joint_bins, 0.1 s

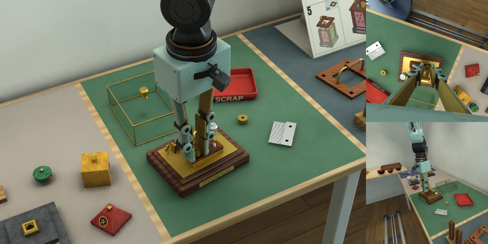R joints 36 43 113 0 24 -138, 600 -418 83, 0 0 -100, 98 20 0, 22. Torso joints 164. Camera 942 328 862, -30 -69 -66, -91 42 -4

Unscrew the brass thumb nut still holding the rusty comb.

128 128 128 128 128 116 47 128
